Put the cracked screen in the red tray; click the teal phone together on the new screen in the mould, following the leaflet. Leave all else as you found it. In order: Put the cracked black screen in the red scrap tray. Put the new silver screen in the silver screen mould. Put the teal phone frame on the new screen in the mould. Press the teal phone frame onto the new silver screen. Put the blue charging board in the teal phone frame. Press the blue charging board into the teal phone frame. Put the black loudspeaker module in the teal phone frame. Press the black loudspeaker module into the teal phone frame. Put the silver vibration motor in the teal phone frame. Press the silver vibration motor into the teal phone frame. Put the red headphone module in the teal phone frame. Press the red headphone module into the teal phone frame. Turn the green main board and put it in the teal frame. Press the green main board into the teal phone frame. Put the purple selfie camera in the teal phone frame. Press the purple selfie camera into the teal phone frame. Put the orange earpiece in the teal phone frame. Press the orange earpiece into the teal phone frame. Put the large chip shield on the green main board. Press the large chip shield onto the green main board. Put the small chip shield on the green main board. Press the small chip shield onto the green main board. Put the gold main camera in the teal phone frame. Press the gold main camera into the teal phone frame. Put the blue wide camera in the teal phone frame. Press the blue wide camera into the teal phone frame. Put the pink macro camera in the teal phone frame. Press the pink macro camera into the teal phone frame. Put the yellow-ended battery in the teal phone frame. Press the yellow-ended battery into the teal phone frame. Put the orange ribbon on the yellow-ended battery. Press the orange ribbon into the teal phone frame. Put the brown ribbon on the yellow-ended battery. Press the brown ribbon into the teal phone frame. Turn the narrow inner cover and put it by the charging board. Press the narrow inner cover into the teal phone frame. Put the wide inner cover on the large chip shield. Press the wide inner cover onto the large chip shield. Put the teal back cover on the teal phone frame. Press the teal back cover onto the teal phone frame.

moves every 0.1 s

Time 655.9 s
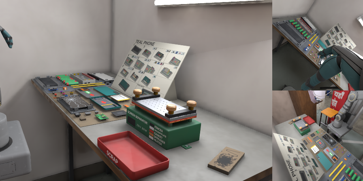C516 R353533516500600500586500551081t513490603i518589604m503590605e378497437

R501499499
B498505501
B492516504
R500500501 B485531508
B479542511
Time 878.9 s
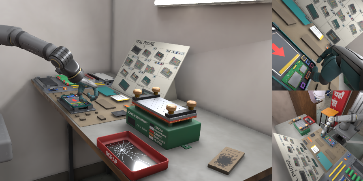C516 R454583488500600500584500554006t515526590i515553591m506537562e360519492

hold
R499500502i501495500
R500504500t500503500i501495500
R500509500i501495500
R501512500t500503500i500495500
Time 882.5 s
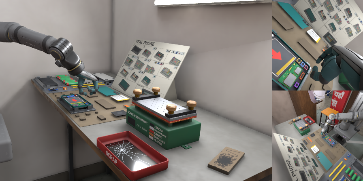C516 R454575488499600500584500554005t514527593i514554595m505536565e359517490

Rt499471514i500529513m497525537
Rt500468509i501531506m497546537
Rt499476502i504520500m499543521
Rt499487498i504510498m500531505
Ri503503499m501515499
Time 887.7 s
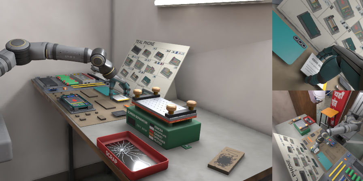C516 R481587529500600500584500554058t513504604i518574605m503575605e384536499

R500493500
R500486499e499499500
R500479499
R499477499
R496476498
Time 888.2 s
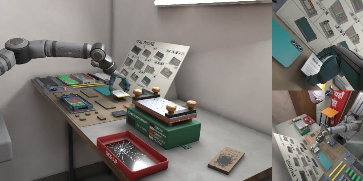C516 R481580529500600500584500554058t513504604i518574605m503575606e384535498

R492478495501500500500
R480481489502500501500
R468486483504500502500e469479498
R455491478506500504500e458475497
R447496474507500505500e453474493
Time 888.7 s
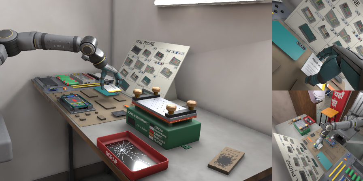C516 R469574523498600506584499554058t513504604i518574605m503575606e374528497

R443499471507499505500e451473489
R441501470507499505500e450475485
R441501471506500505500
R442501472506500505500
R448502474506500505500
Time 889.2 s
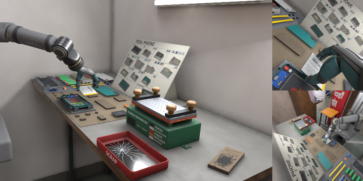C516 R445574510491598516584499554058t513504604i518574605m503575606e353517490

R456504477505500504500e465493485
R470508484503500503500e477499492
R483511491
R493509496
R498505498500500501500
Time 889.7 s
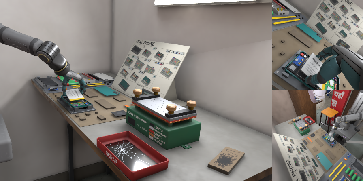C516 R435577505488597519584500554058t513504604i518574605m503575606e344516486

hold
R501500500
hold
hold
R502503500497500498500
R503506501494500497500
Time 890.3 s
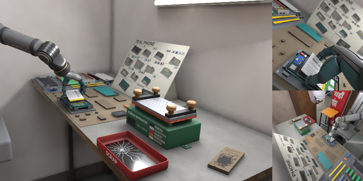C516 R435578505489598518584500554058t513504604i518574605m503575606e344516486

R502508501494500497500
R502508501496501498500t501507500i500495500m500498499
R501506500t500502500i500498500m500499500
Rt500499500i500501500m500501500
Rt500499500i500501500m500502500
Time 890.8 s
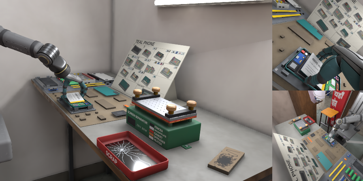C516 R435581505492599513585500553060t513503604i518575605m503576605e342518487

Rt500499500i500502500m500503500
Rt500498500i500503500m500504500
Rt500495500i500505500m500506500
Rt500496500m500507500
Rt500498500i500502500m500508500
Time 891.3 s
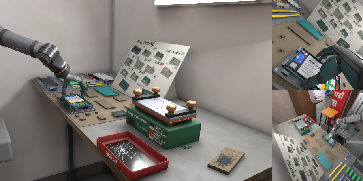C516 R435581505492599513585500553070t513498604i518580605m503581605e342518487

R501500500m500504500
Rm500499500
R501497500m500497500
R501495499
R502495498496499498500
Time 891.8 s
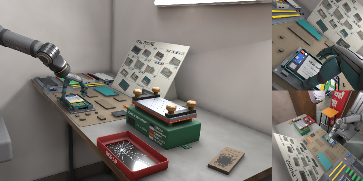C516 R435580505492599513585500553070t512498604i518581605m503581605e342518487

R502497496492499495500
R503500495489498494500
R503500495490499494500
R502500496493499496500
R501500498
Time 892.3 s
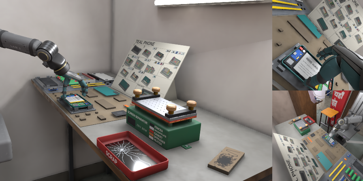C516 R436580503499600501584500554070t512498604i518581605m503580605e339522489

hold
Rt500504500i500496500m500497500
Rt500509500i500490500m500492500
Rt500513500i500487500m500488500
Rt500503500i500498500m500499500
Rt500507500i500496500m500498500
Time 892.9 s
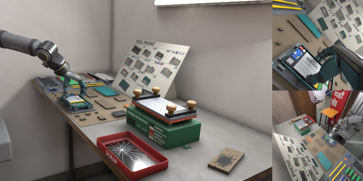C516 R436580503500600500584500555050t513508604i518570605m503571605e339522489

Rt500503500i500497500m500496500
Rm500497500
hold
Rt500501500i500499500m500499500
Rt500505500i500497500m500498500
Rt500501500i500499500m500499500
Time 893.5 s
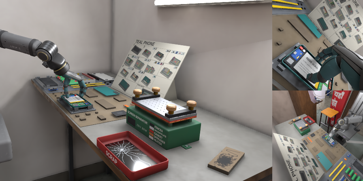C516 R436580503500600500584500555043t513512604i518566605m504569605e339522489

Ri500501500m500498500
Rt500498500
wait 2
R501504499499500500500
R500509499
R500512499
R500511499
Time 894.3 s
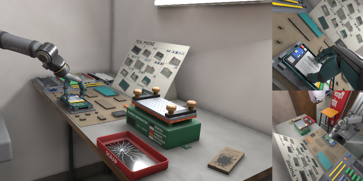C516 R436582503500600499584500555043t513512604i518567605m504567605e339522489

R500509499500500500500
R501510499
R501511500
R501511500
Rm500501501
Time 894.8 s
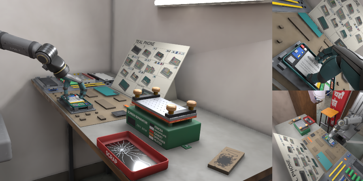C516 R436582503501600500584499554043t512511604i518566605m504566605e339522490

R500511499
Ri500501501
R500510499t501501501
R500505499
R500499500t501501501m499502501
R500495500
R500491500
R501491499
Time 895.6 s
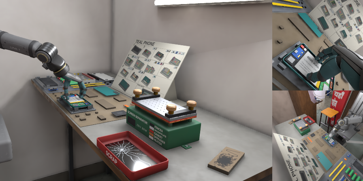C516 R436581503500600499584500555043t513512605i518567606m503568606e339522489

Rt500500499m501499499
R501498499
hold
hold
R501495500e499504502
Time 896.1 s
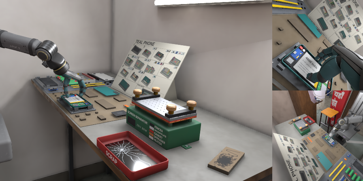C516 R436579503500600499584500555043t513512604i518568606m504567605e339522489

R501491500e498503502
R501489500
R501490500
R501493499
hold
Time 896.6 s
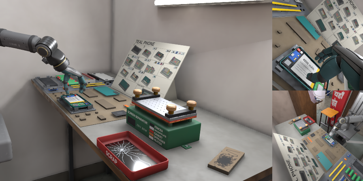C516 R436575503500600499584500555043t513512604i518568606m504567605e338522489

hold
hold
hold
hold
R501501500
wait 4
Rt499497501i499503500m500496499
Rt499491501i498508500m500485491
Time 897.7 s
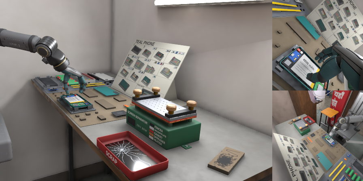C516 R436576503500600499584500555043t513511604i518568606m504566605e338522489

Rt500485501i497516500m500474476
Rt501486500i496516499m501475465
Rt500487498m500487470
Rt500491498i498506498m501495485
hold
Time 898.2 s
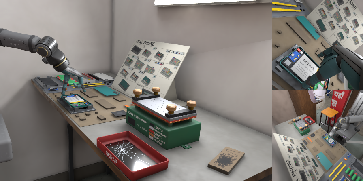C516 R436576503500600499584500555057t513492604i513586605m505537567e338522489

Rm501499496
Rm500500496
R503500499t500507501i500497501
R512501497500501500500t500511499i500492501
R525502495500502500500t500514494i500489496
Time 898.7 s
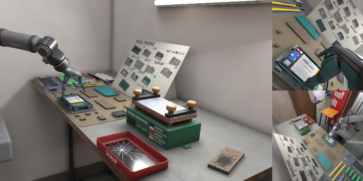C516 R437576503500600499584500554053t513496604i513585605m505537563e339522489

R543503492500503500500t500513487i500488490
R558503489500504500500t500510488i500489487
R567504486500505500500t500510492i500490490e566497507
R570504485501505499500t500510497i500490496e568504505
R571505485501505499500t501511499i501490499e568510502
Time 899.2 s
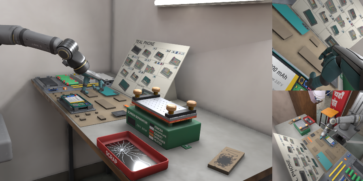C516 R457577500500600499587501550027t513512591i513567592m505537563e362520493

R571505486501504499500t501511500i501488500e567515498
R571505486500505500500i501495500
R569506486500505500500i501495500
R559510488t500501500i500499500
R547515490501503499500t499494499i500496499m500500499
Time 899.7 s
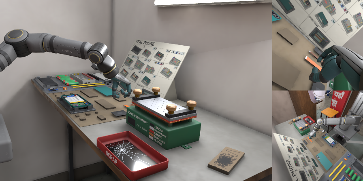C516 R489580495499600499590501543009t514525591i515555592m505537563e390528491

R530519494t500497500i500498500m501500500
R517520497t501500500i500499500m501500500
R506514498t500502499i500499499m500500499
R502507499t500501500i500499500m499500500
Rt500501500i500499500
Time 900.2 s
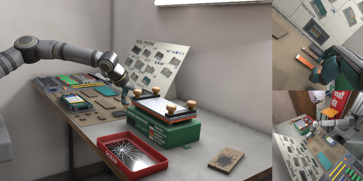C516 R497586493500600500591500542009t514523590i515553591m505537562e397532489

Rt500501500i500498500m500500499
Ri500499500m500500501
Rt500502500i500501500m500500501
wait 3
R499499500
hold
hold
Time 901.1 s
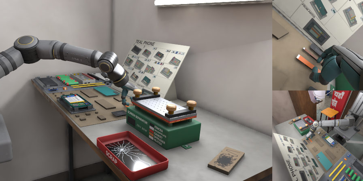C516 R497586494500600500591500542007t514525591i515553592m505537563e397532489

hold
R501504499
R500507499e501506503
R500510499499501500500
R500509499
R500506499
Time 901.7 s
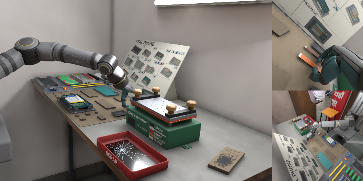C516 R497589493500600499591500542007t514525591i515553592m505537563e397534490

hold
hold
Rt500502500i500497500
Rt500504500i500495500
hold
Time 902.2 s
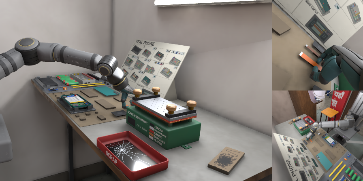C516 R497590493500600499591500541003t514528591i515550592m505536563e397534491

Ri500495500
Rt500498500i500499500
Rt500500499i500498499m500500499
Rm500500498
Rt501502499i501497499m500500497
hold
Rm500500498
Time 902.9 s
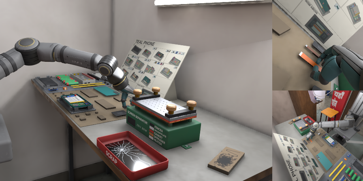C516 R497590493500600499591500541002t515528590i515549592m505537560e397534491

R500500500t500501500
Ri500498499m500500499
R500499500
R500493500
R499485500
R496478500
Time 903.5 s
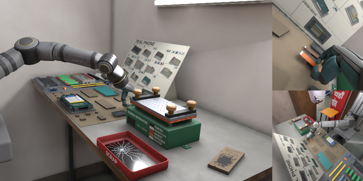C516 R497587493500600499591500541001t515529590i516548592m505537558e397534490

R491475501
R479478504
R465483507
R451491509e454482514
R443496510e446484514
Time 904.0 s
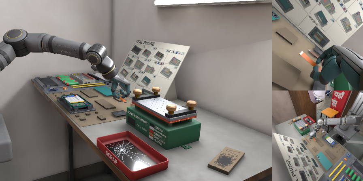C516 R484580495501600499591500541001t515529590i516548592m505536558e386527492

R439499511e441486512
R437500511e439488507
R437500511500500501500e438491503
R437500511e437496500
R438500511e436501497
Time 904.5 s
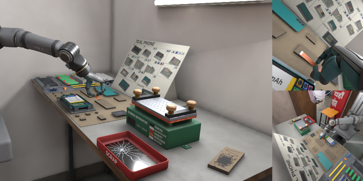C516 R457580499501600500591500541001t515529590i516548592m505536558e360522494

R439500511
R445502510
R454504508
R470508505
R484511503500501501500
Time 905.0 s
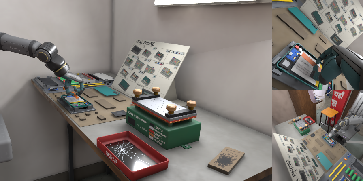C516 R437581502500600500591500541001t515529590i516548592m505536558e337525490

R494509501
hold
hold
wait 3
R502500500
hold
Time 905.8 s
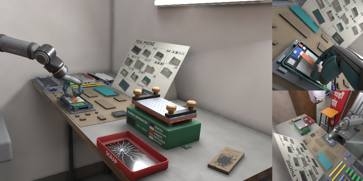C516 R436583502500600500591500540001t515529590i516548592m505536558e336526490

hold
hold
hold
R501503499500497500500
R501506499500494500500
R501507498500492500500
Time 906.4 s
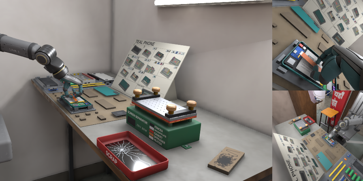C516 R436584502500600499590500543001t515529590i516548592m505536558e337525490

R501507499500492499500
hold
R501503499501497500500
R501502499
hold
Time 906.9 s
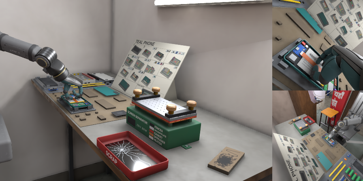C516 R436586502501600500587499550001t515529590i516548591m505536558e339522489

Ri500499500
Rt500499500i500501500
Rt500498500i500502500
Rt500497500i500503500
Rt500497501i500504501
Rt500494501i499507501m500500501
Ri498508501m500500502
